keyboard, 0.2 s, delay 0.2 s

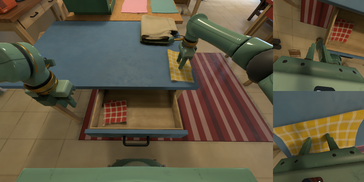R 253 435 472, -1 100 0, 4 0 100, 50. L -258 369 178, 0 100 0, 100 0 0, 24. Base. Head 0 57. Camera 1230, 0 84 54, 100 0 0

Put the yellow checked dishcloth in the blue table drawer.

R> w1 x6
